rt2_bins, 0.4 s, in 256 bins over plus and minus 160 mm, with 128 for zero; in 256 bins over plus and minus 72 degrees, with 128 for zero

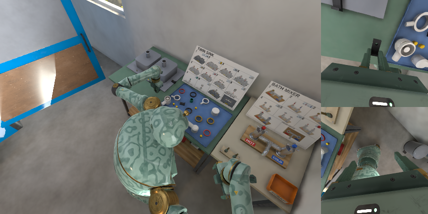R 366 -190 292, 0 0 -100, 0 -100 0, 110. L 144 553 100, 0 0 -100, 65 -76 0, 21. Base. Camera 107 -272 1067, 4 56 -83, 99 -12 -3

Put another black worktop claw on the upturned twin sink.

0 128 128 128 128 128 128 0 128 128 128 128 128 128 225 100 167 128
